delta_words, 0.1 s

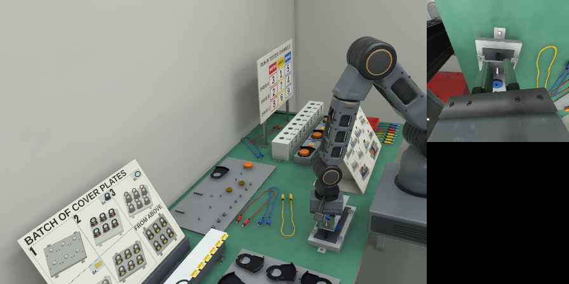R 271 795 977, 1 100 0, -96 1 28, 23. Base. Camera 878, -5 44 90, 99 11 0

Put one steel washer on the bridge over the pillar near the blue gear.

R down 1 tipaway 0 open 6 B500500500
